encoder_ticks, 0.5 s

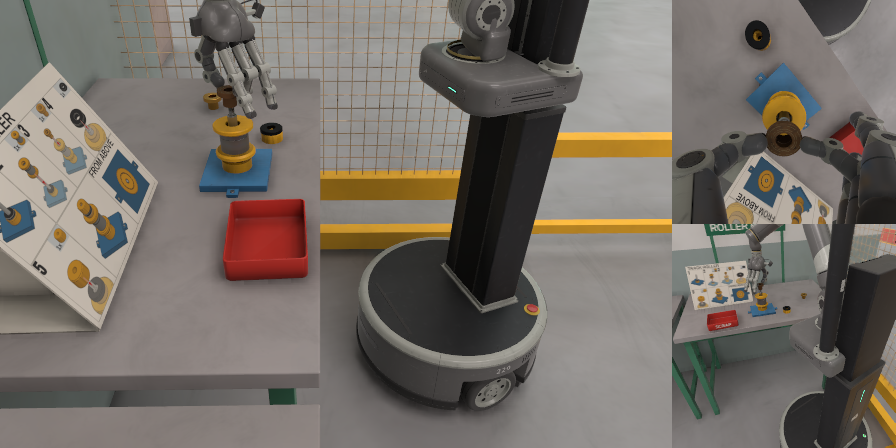R joints 12 31 21 88 -33 75 -124, 653 32 1050, 1 0 -100, -41 91 0, 39, tips 0 -32 158, 30 94 176, 0 30 159, -30 104 173. Torso joints 764. Camera 850 1088 1490, -31 -75 -59, -93 37 1
2186,2395,2288,3045,1675,2902,636,39,0,-32,158,30,94,176,0,30,159,-30,104,173,764

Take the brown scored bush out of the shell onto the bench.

2192,2436,2180,2949,1710,2951,947,24,0,-18,152,30,94,176,0,9,149,-30,108,170,764
